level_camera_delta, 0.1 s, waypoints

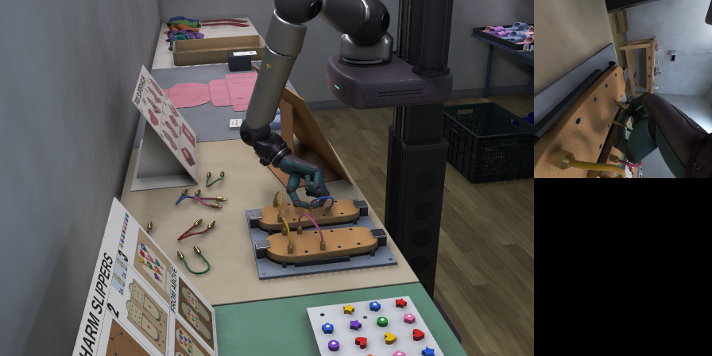R 80 633 1190, 9 72 -69, 99 0 13, 1, tips 19 35 107, 19 56 109, 6 45 62, -10 43 55, -22 42 51. Base. Camera 689, -2 42 91, 100 4 0

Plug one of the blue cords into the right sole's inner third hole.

R498499498481499500499t501508496i501491494m500499501r500500500l501498501 B500500500
